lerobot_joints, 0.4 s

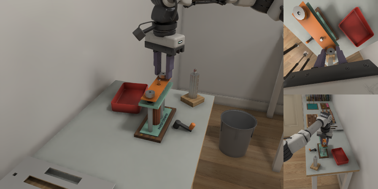R joints 37 111 -86 95 -69 93 -17, 741 120 148, 0 0 -100, 97 -23 0, 33. Torso joints 531. Base. Camera 449 726 451, 46 -74 -49, -86 -51 -2
{"j1.pos": 36.7, "j2.pos": 110.9, "j3.pos": -85.5, "j4.pos": 94.7, "j5.pos": -68.9, "j6.pos": 92.6, "j7.pos": -17.1, "grip.pos": 30, "t1.pos": 531.5, "forward.pos": 0.0, "left.pos": 0.0, "turn_left.pos": 0.0}

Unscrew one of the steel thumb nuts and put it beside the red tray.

{"j1.pos": 36.7, "j2.pos": 111.3, "j3.pos": -85.8, "j4.pos": 94.7, "j5.pos": -68.5, "j6.pos": 92.2, "j7.pos": 36.0, "grip.pos": 30, "t1.pos": 531.2, "forward.pos": 0.0, "left.pos": -0.1, "turn_left.pos": 0.0}
